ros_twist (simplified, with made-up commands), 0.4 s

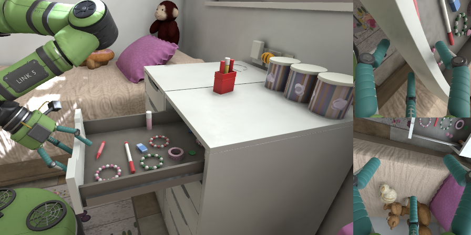R 439 88 1023, 0 0 -100, 0 100 0, 102. L 338 169 617, 46 45 -77, 54 54 64, 80. Camera 770 -134 982, -37 80 -47, 90 43 3

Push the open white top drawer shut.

right_twist: {linear: {x: 0.000, y: 0.000, z: 0.000}, angular: {x: 0.00, y: 0.00, z: 0.00}}
right_gripper: {position: 0.102}
left_twist: {linear: {x: 0.022, y: 0.023, z: -0.001}, angular: {x: 0.00, y: 0.00, z: 0.00}}
left_gripper: {position: 0.080}
